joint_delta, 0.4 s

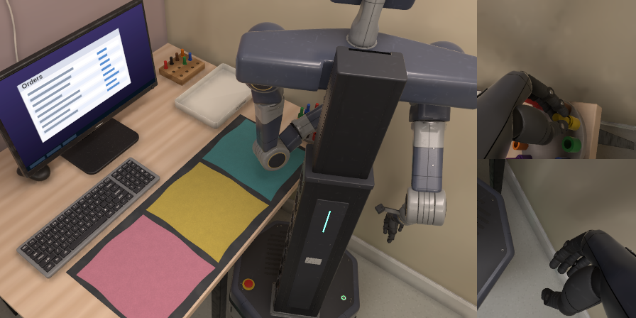R joints -5 -49 19 81 52 -21 -53, 62 -290 503, -30 1 -96, 96 0 -30, 30, tips 15 24 125, 21 69 125, 4 69 125, -12 70 122, -28 72 109. L joints -92 12 32 103 -43 -97 57, 330 -49 783, 1 4 -100, -99 -16 -2, 3, tips 15 -38 125, 24 -54 125, 7 -57 125, -10 -43 56, -22 -42 51. Torso joints 530. Base. Camera -862 182 1843, 66 6 -74, 13 -99 4

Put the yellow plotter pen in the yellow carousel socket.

R500500500500500500500499t500500500i500500500m500500501r500501500l501500500 L500500500500500500500504t500503500i500497500m500497500r500501500l501501501 B500500500
